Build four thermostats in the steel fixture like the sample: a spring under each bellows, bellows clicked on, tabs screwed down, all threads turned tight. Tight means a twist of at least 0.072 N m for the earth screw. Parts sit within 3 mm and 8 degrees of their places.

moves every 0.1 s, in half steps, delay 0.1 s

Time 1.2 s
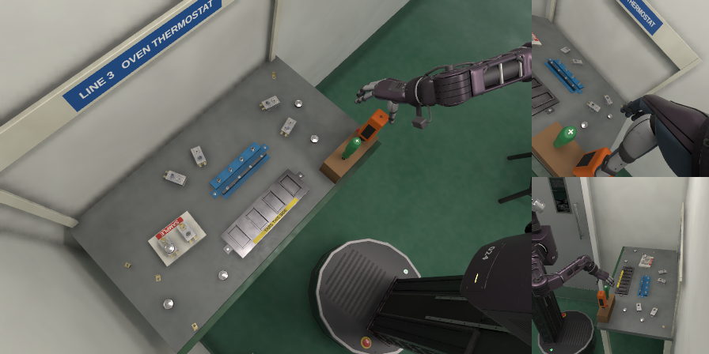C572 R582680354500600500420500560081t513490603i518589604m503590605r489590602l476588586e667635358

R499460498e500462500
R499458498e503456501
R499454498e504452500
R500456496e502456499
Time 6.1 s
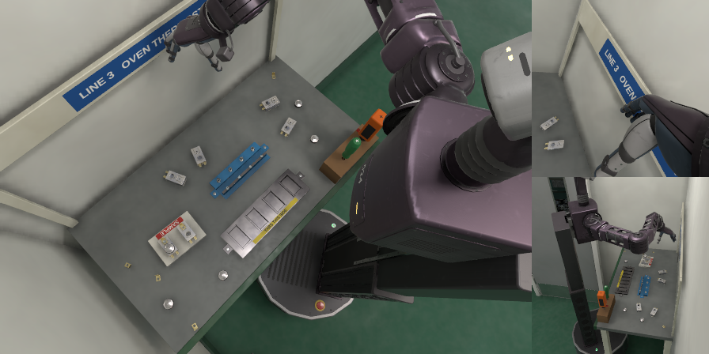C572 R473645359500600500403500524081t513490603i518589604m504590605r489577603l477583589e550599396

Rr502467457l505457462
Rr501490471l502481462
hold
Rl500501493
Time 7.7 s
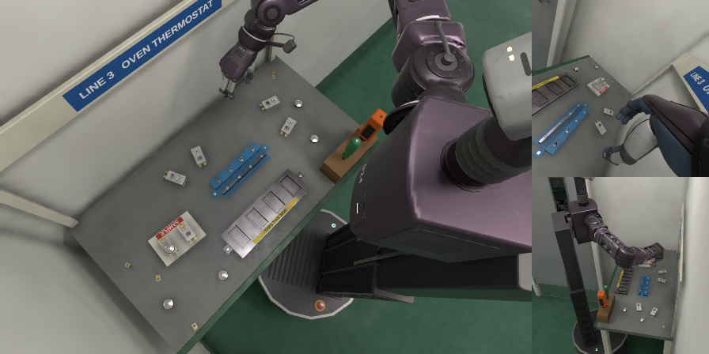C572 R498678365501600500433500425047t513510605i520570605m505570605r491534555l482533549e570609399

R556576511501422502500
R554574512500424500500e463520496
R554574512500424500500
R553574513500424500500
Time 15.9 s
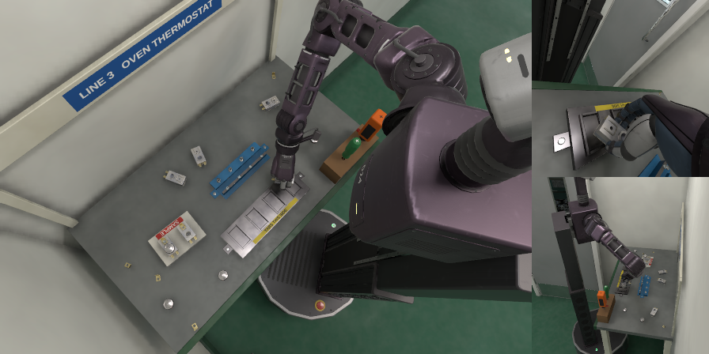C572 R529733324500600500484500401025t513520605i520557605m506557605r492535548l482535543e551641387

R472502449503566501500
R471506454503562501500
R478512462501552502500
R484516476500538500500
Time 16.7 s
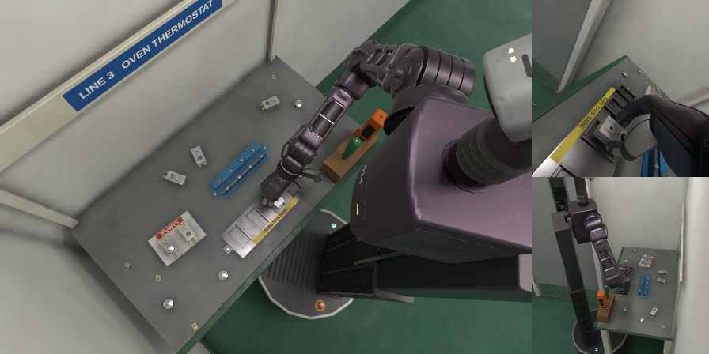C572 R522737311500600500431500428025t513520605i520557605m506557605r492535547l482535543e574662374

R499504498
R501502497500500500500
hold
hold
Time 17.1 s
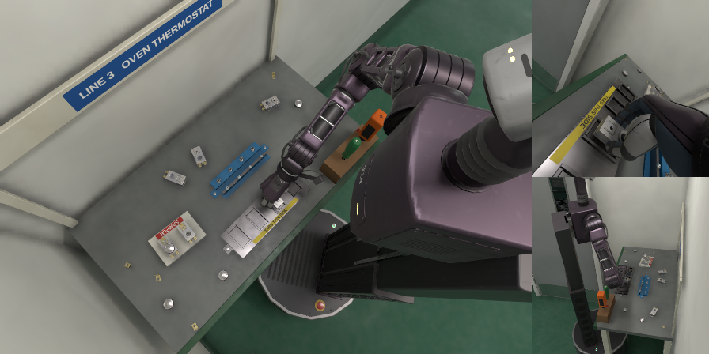C572 R522738310500600500430500428025t513520605i520557605m506557605r492535547l482535543e575663373

hold
R503506496500498500500
R505512496
R503516496498498501500
R501516497
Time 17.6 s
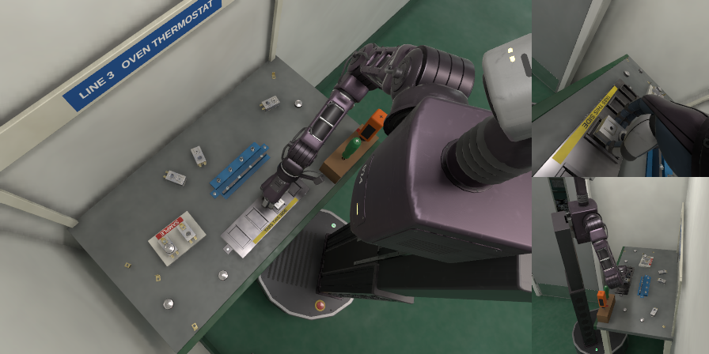C572 R522739310500600500431500428025t513520605i520557605m506557605r492535547l482535543e575664372

R499512498
R499510498
hold
hold
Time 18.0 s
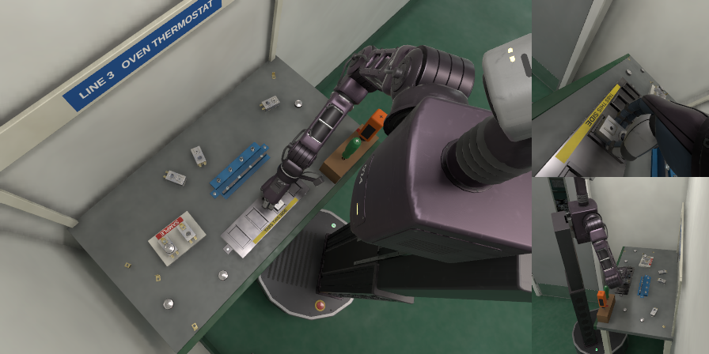C572 R523742310500600499431499427025t513520605i520557605m506557605r492535547l482535543e574664372

hold
hold
Rt502517495i499491498m499492497
Rt500506499i500497499m500497499
Rt500499500i500501500m500501500
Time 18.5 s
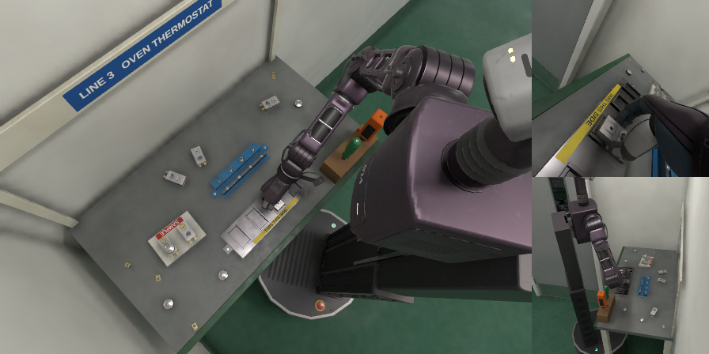C572 R523742310500600499431499427025t513520605i520557605m505557605r492535547l482535543e574664371

Rt500497500i500503500m500503500
Rt500495500i500505500m500505500
Rt500484500i500517500m500517500r500500503l500500501
Rt500475500i500526500m500527500r500499503l500498505
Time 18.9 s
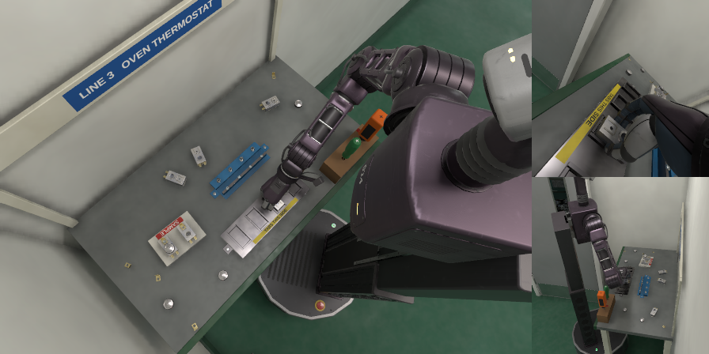C572 R523742310499600499431499427031t513516605i520560605m505560605r492535547l482535543e574664371

Ri499520500r500499506
Ri499511499l500499502
Rt500497499i500504499r500499504l501500501
Rr500500502l501500501
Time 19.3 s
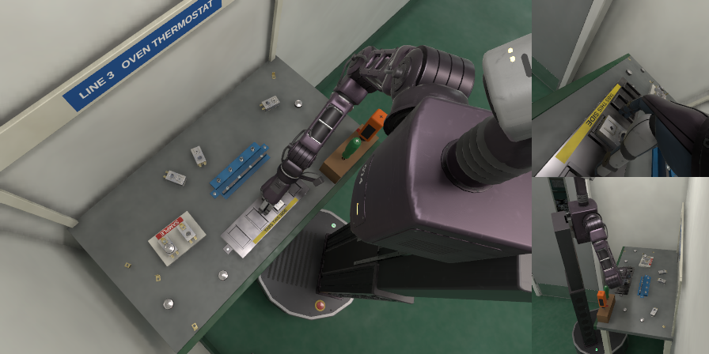C572 R523742310499600499431499427081t513492604i519585606m505586605r492534553l482533547e574664371

hold
R499496498r500500501l500500501
R499484498l500500501
R499470503l500500501
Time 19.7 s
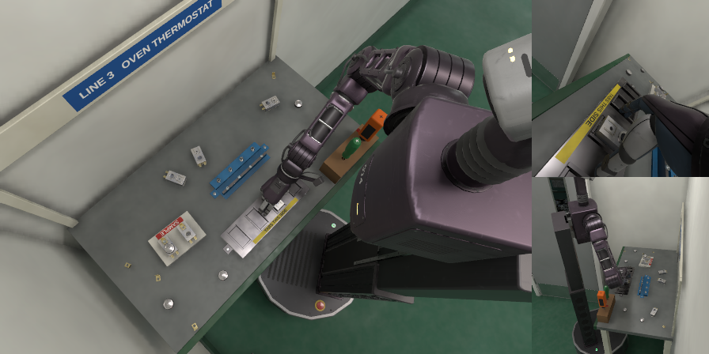C572 R523742310499600499431499427081t513492604i520587605m505587605r492534555l482533549e574664372

R499462516502502499500l500500501
R498460532
R496466553500506500500
R495474569500508500500
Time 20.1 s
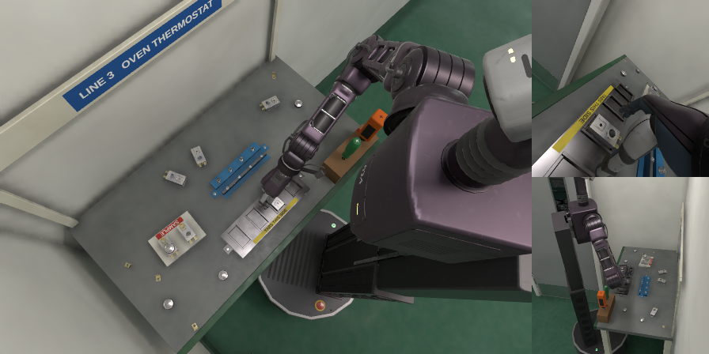C572 R522734315500600500431500428081t513492604i520587605m505587605r492534555l482533550e575660376

R496482584500508500500
R494488596500510500500
R496492608499512498500
R496494613500512500500
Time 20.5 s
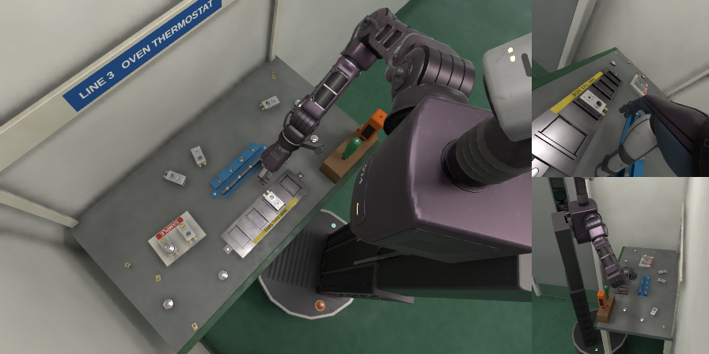C572 R522731333500600500426500433081t513492604i520587605m505587605r492534555l482533550e577649385

R494498618500512500500
R494500613500510500500
R492500605502510499500
R494498589502510499500
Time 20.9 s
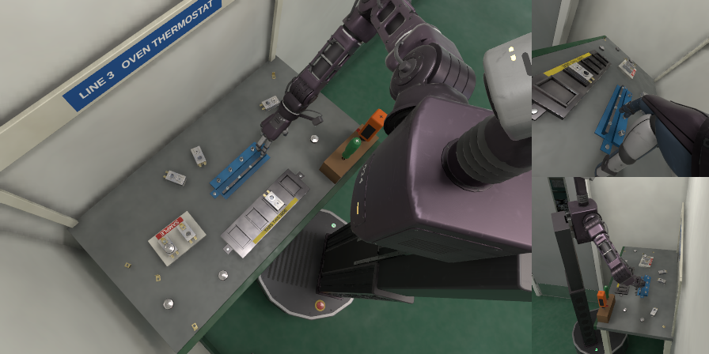C572 R521730356500600499421499439081t513492604i520587605m505587605r492534555l482533550e574636393

R497498577502508499500
R497502588502508499500
R498506607502510499500e466480503
R496512613502512499500e481500498
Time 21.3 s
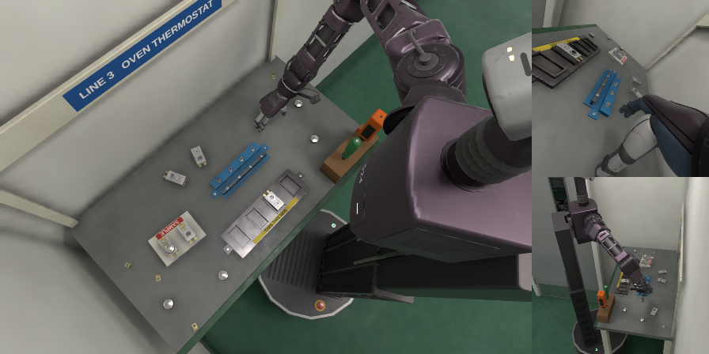C572 R520730375499600500417499444081t513492604i520587605m505587605r492534555l482533550e564627396

R498518603501510497500e490520494
R498524576499508498500e488532488
R498524547500506500500e490534487
R500522522
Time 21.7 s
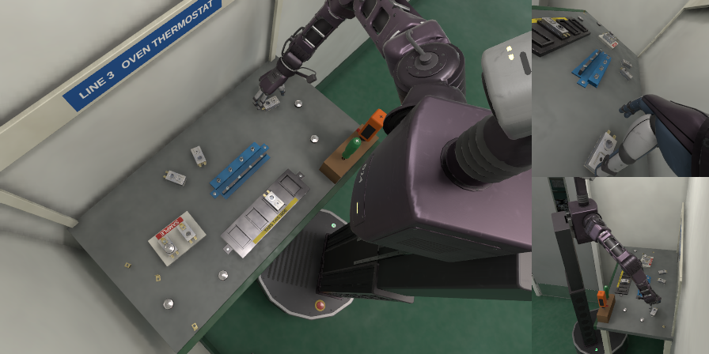C572 R520734394500600499413500450081t513492604i520587605m505587605r492534555l482533550e561629395

R501518511502502499500
R499512503
R500508500
hold
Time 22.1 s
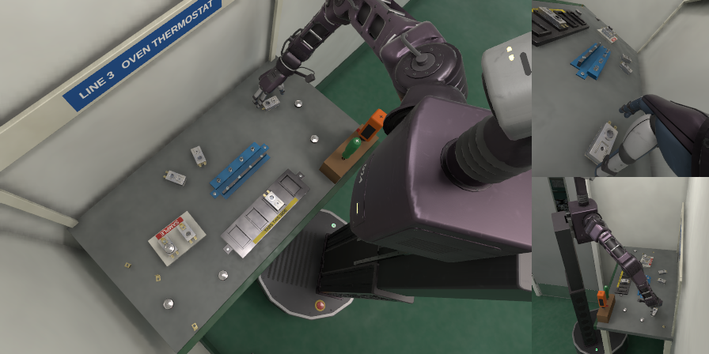C572 R520738396500600500413500451081t513492604i520587605m505587605r492534555l482533550e559634393

hold
R499500498
hold
hold
R501514497
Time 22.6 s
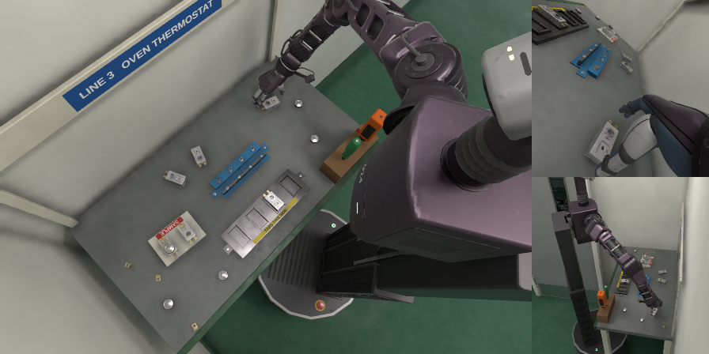C572 R520738396500600500413500451081t513492604i520587605m505587605r492534555l482533550e559634392

R504530498
R504532498
R501524497
R499514498
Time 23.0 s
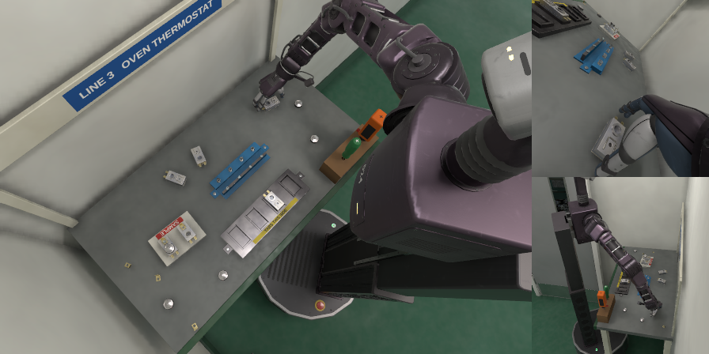C572 R520743397500600500413500451081t513492604i520587605m505587605r492534555l482533550e558639390

R499508498
hold
R501500497
hold
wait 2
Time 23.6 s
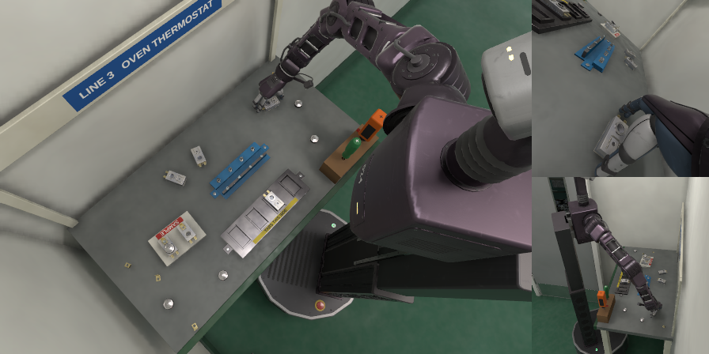C572 R520745397500600500413500451081t513492604i520587605m505587605r492534555l482533550e557642388

Rt500507501i500489500m500489500
hold
Rm500495500
Rt500504500m500497500
Ri500499500
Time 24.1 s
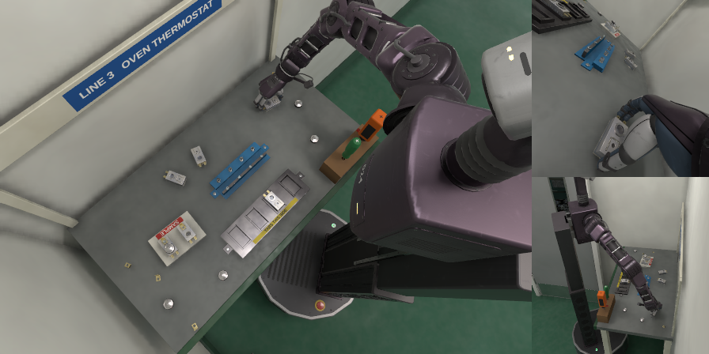C572 R520745397500600500413500451065t513499605i520576605m505577605r492534555l482533550e557642388

Rt500501500
Rt500503501i500496501
Rt500508501i500494501m500497500r500500498l500500498
Rt500512501i499493501m500495500l501500498
Ri499494500r500500497
R499500494500508500500l501501498
R501500484500520500500r500500498
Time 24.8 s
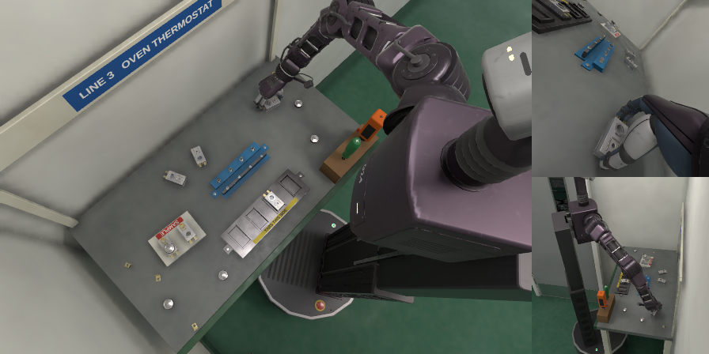C572 R520745397500600500413500451062t513501605i520575606m505576605r492534554l482533548e557642388

R504500471501534502500i500494500r500500498l500500498
R506498462501546502500r500500498l500500498
R504498463500546500500
R504498471500534500500t502510500i500493500m500496499r500500498l500500498
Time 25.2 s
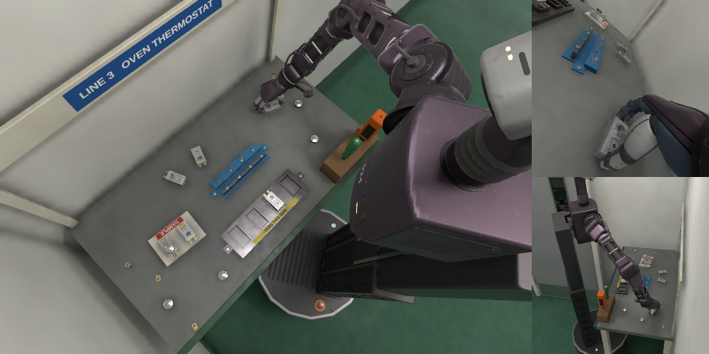C572 R520745392500600500404500471060t512502605i520574606m505574605r492534551l482533546e564640390

R502498481501524502500t502509500i499492500m500497500r500500498l500501498e539512495
R499498485501520502500
R499498483501518502500t501508500i499494500r499501498
R500496480498518501500t501505500i500495500m500501500e528510493
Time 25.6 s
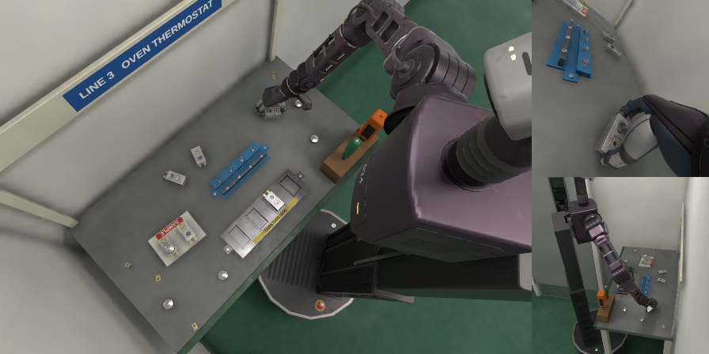C572 R521745388500600500401500489056t513504605i520573605m505571605r492534549l482534544e574643389

R500496476498524501500t500502500i500497500m500502500r499502500l500500501e504500500
R499496470500536500500t500501500m500503500r500501502
R502500468502542499500t500501500i500498500r500500503l500499502
R505500473502536499500t500501500i500499500r500499503l500499503
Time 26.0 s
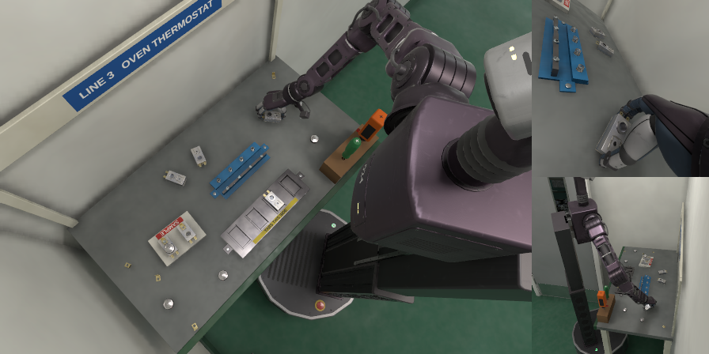C572 R521745383499600499400499509058t513502605i520573605m505573605r491535548l482534544e575643389

R504500480502524499500t501501500r500499503
R502498490502512499500t501501500l501500502
Rr500500502l501500502
Rt500501500m500501500
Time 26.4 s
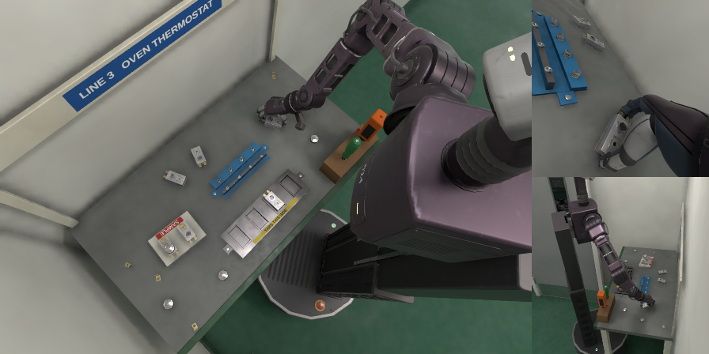C572 R522745379500600501404499527060t513501605i520573605m505574605r491534552l482533547e574643389

hold
Rt500501500i500499500
Rt500501500
Rt500499500i500501500
Rt500497500i500503500m500503500
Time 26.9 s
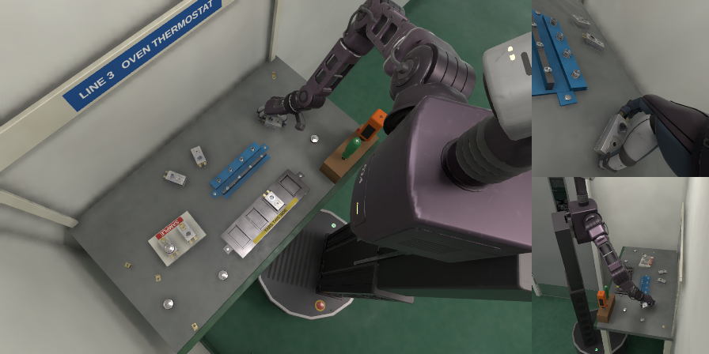C572 R522745379500600501404500527061t513501605i520573605m505575605r491534553l482533548e574643389

Rt500495500i500506500m500505500
Rt500492499i500509500m500510500r500500501
Rt500496500i500509500l500500501
Rr500500501
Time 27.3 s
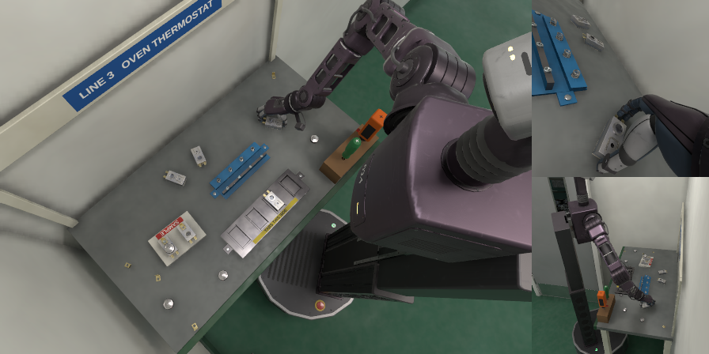C572 R522745379500600501404500527071t513496604i520579605m505580606r491534553l482533548e574643389

R499498498r500500501l500500501
R499486498500498500500t499501500
R499472498500494500500r500499501l500500501
R499470498500478500500
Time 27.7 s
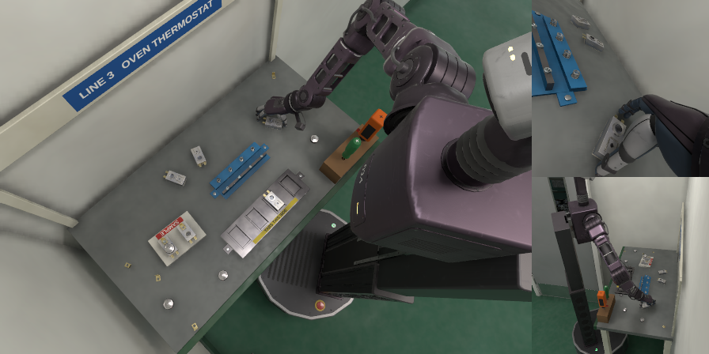C572 R522744379500600501404500527079t513494604i520585605m506585605r492534555l482533549e574643389

R499476498498460501500
R501486497498446501500
R500490496500440500500
R498494492500446500500
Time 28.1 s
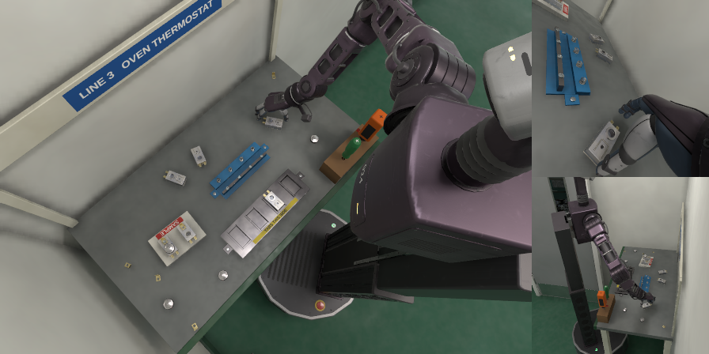C572 R522739379499600500400499503078t512494604i520585605m505585605r492534555l482533550e576638392

R501496497501460497500e553532477
R504498500501470497500
R503496501502474499500
R497494499501476502500e526526479
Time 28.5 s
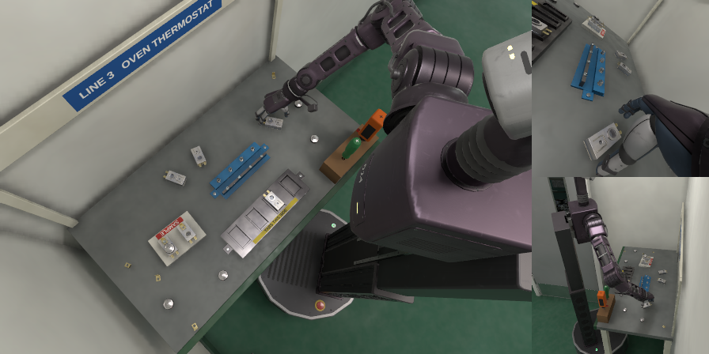C572 R522739379501600500404501472078t512494604i520585605m505585605r492534555l482533550e584643388

R497494499501470502500
R499494498500452500500
R498492496500436500500
R496492497500430500500
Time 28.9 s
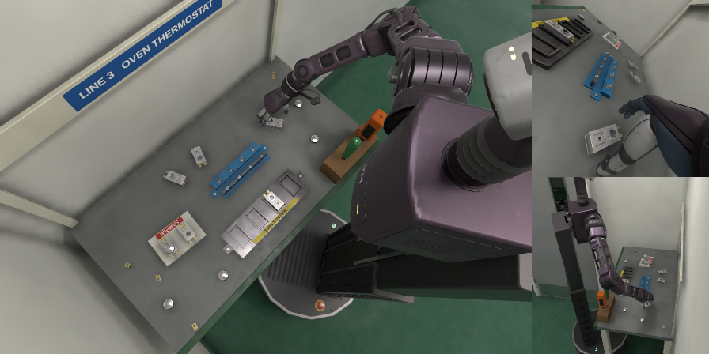C572 R523738379500600500411500455078t512494604i520585605m505585605r492534555l482533550e587647385

R498494496500430500500
R499494498500434500500
R501496497499440498500
R501498497499456498500
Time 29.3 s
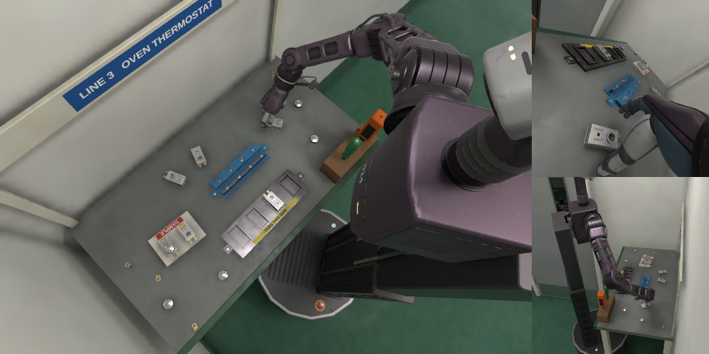C572 R523737379499600500447500415078t512494604i520585605m505585605r492534555l482533550e580651383

R499502498500470500500
R501504497500480500500
R501504497500488500500
R501504497
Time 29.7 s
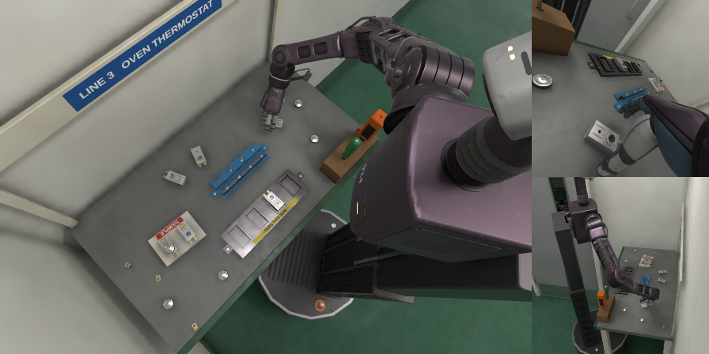C572 R523737379500600500470500405078t512494604i520585605m505585605r492534555l482533550e575653383

R499504498502498499500
hold
hold
R499500498500500500500
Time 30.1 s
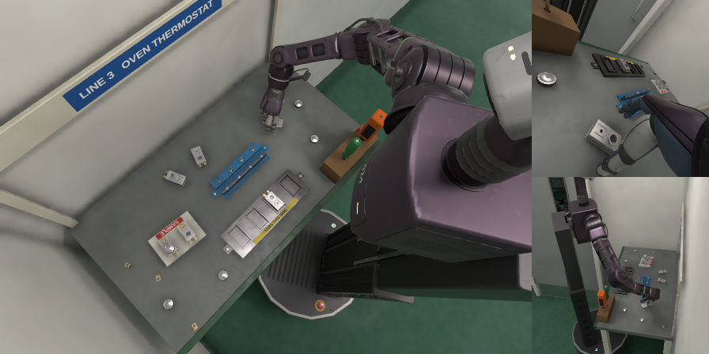C572 R523738379500600500472500404078t512494604i520585605m505585605r492534555l482533550e574653382

hold
hold
R503514496500490500500t500502500i500497500m500498500
R506528493500484500500t500513500i500487500m500488500
R504532494500486500500
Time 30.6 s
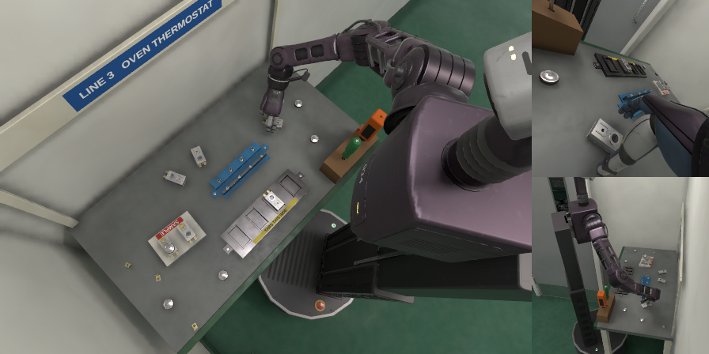C572 R523739379500600500474500403077t512495604i520584605m505585605r492534555l482533550e573654382

R501524497t500511500i500489500m500489500
R499516498t500503500i500498500m500498500
R499508498t500509500i499495500m500495499r500501498l500500498
R501504497t500503500i500499500m500499500r500501500l500499500
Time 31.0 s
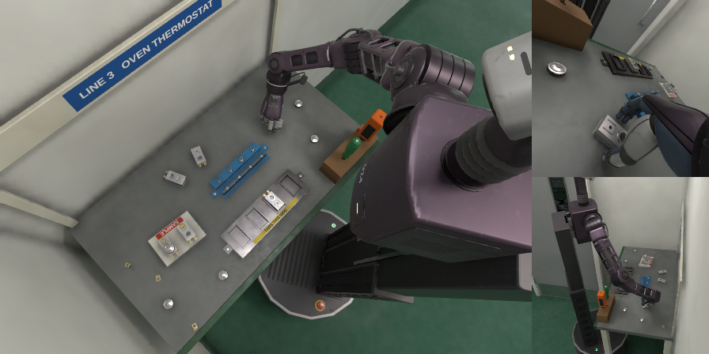C572 R523745379500600500480500402052t512508605i520571605m505572605r492534555l482533550e569658379

Rt500507500i500497500m500497500r500500499l501500499
Rt500497500i500501500m500499500r500500501l501500501
Rt500497500m500499500
Ri500501500r500500501l500500501
Re493492508
